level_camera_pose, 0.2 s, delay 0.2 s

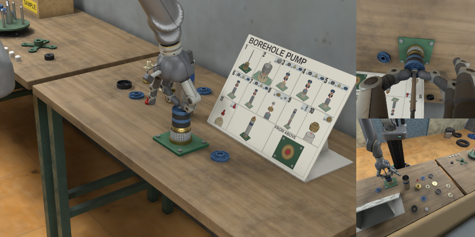R 21 688 1493, 17 98 13, -63 1 78, 16, tips 0 -23 158, 30 100 174, 0 16 160, -30 108 170. Base. Camera 806, 1 44 90, 100 -2 0
R505672623517598513437501578016t500500500i500500500m500500500r500500500 B500500500

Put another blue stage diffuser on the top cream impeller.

R505671623517598513437501578020t500498500m500503500r500501499
